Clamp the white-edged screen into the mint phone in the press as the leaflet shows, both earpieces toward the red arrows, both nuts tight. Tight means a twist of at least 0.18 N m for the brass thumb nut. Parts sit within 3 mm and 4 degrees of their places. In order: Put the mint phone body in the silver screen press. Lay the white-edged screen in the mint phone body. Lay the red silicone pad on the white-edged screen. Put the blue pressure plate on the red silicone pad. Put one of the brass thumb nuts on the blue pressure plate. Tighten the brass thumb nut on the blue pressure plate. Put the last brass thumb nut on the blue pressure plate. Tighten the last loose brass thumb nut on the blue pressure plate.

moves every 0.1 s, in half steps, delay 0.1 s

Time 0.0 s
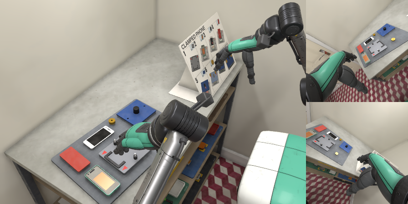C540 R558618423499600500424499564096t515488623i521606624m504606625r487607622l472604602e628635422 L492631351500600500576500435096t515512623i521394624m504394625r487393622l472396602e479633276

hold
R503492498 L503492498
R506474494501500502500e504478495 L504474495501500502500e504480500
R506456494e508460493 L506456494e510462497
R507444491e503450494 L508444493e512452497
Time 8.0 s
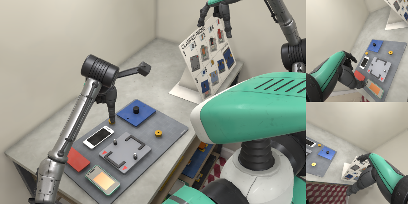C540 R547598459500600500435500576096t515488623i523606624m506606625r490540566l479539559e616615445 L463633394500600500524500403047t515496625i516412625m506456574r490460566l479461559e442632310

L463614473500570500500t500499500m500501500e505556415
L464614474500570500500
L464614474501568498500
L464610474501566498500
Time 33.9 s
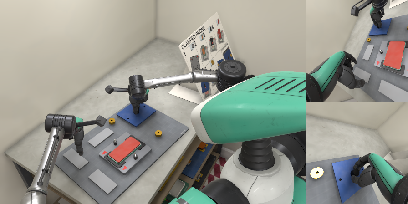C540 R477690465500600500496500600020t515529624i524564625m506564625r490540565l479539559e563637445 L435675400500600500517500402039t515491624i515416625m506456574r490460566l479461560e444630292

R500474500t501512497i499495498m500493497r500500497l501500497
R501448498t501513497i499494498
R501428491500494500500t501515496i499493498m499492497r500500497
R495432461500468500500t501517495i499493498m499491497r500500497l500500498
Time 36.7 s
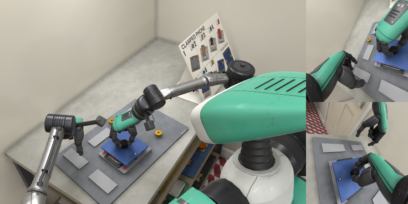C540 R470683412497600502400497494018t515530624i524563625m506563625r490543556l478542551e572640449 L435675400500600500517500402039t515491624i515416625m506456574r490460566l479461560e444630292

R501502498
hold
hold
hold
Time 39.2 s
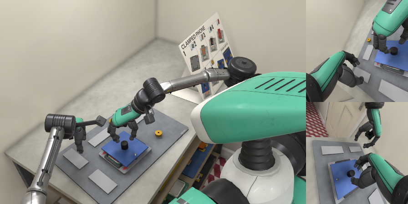C540 R470675412498600502400498494034t515523624i524571625m506571625r490540562l478540556e572636448 L435675400500600500517500402040t515482624i523426626m506426625r490460566l479461560e444630292

R561438535498512499500r500500502 L503500507500496500500t500501500i500501500m500501500r499500500l501500500
R578442546498514499500r500500502 L508500517500490500500t500497500i500503500m500503500
R589442551498516499500l501500501 L515502539499476502500t500500501i501500500m500500501r500500501l500500501
R592444553499518497500r500500501 L525504564499460502500t500499500i500499500m500499500
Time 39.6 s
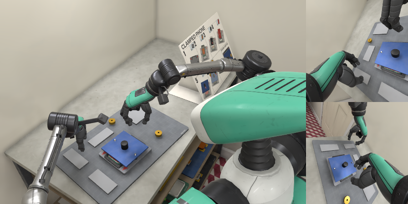C540 R484662420498600501400498503034t515522624i524571625m506572625r490541565l478540558e584631451 L436675403500600500523500403036t515480624i523428625m506428625r490460566l479461559e444630294

R592444553501516498500 L534506587500446500500
R589444553501516498500l500499501 L541508606500434500500e518454634
R589444553498516499500 L543506617502426501500
R592444553498516499500 L546504620501422503500
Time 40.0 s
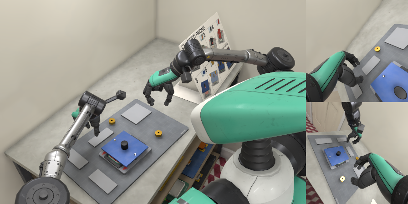C540 R503650432499600501401498516034t515522624i524571625m506572625r490541566l479539559e603629452 L443677422501600499561498421037t515479624i523427625m506427625r490460566l478461560e444623315

R585450549499516497500 L544512615501426503500
R573456543499514497500e557494482 L539518602502436501500
R554464531501510498500 L531530577502450501500e575520609
R536476519501506498500 L522542547502468501500e555524574
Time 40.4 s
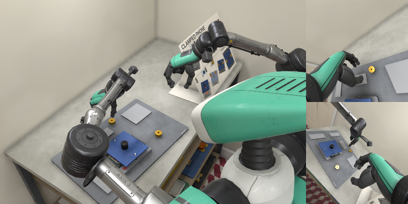C540 R520640442499600501404498526034t515522624i524571625m506572625r490541566l479539560e618628449 L450680446501600499592499461037t515479624i523427625m506427625r490460566l479461560e457621349

R518486509 L511544524502484501500e530520539
R505494503500502500500 L502540508502494501500e510520518
L499526502
hold
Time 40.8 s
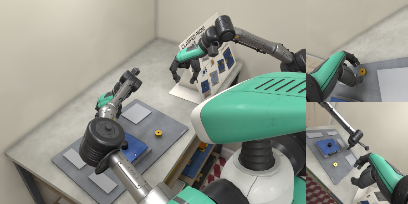C540 R524637444499600501404498529034t515522624i524571625m506572625r490541566l479539560e622628448 L452689450500600499596499471037t515479624i523427625m506427625r490460566l479461560e465626359

R501500498
hold
hold
L500500500
L500502500
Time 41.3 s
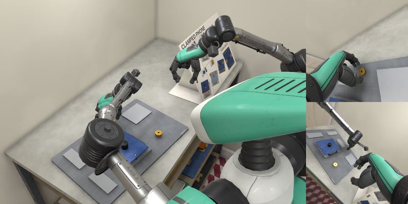C540 R524638444499600501404498529034t515522624i524571625m506572625r490541566l479539560e622628448 L452689450500600500596500471037t515479624i523427625m506427625r490460566l479461560e465627359

L500506500
L503512499
L503520499499498502500
L500526500t500498500i500502500m500503500
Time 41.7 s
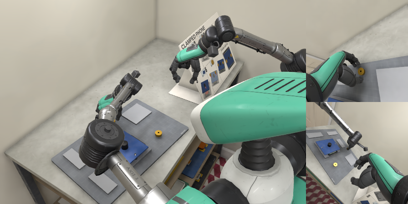C540 R524638444499600501404499529034t515522624i524571625m506572625r490541566l479539560e622628448 L452691451500600499596500471037t515479624i523427625m506427625r490460566l479461560e465627360

L498524499t500497500i500501500m500501500r500500499l500500499
L500516500t501493499i500503499m500503499r500500497l500500498
L501508498t500496500i500504500m500504500r500501500l501500500
Lt500497500m500504500r500500501
